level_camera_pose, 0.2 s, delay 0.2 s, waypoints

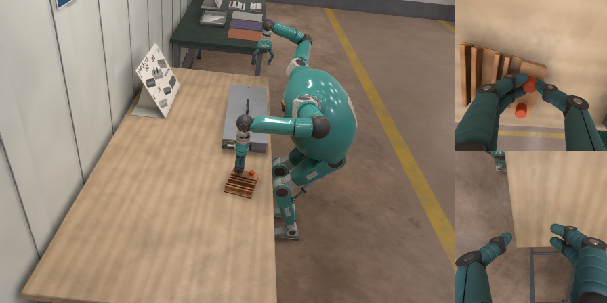R 301 923 2292, 0 100 0, -100 0 5, 60, tips 0 -39 145, 12 38 146, -12 38 146. L 137 1038 1326, -1 100 0, 5 0 100, 10, tips 0 14 144, 12 -12 146, -12 -14 146. Base. Camera 1087, 5 58 81, 100 -8 0
R575731823500600500400500505060t500500500i500500500m500500500 L534759581499600500505500600010t500500500i500500500m500500500 B500500500

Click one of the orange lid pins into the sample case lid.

L534757581499600500504500600000t500481491i500515493m500513495
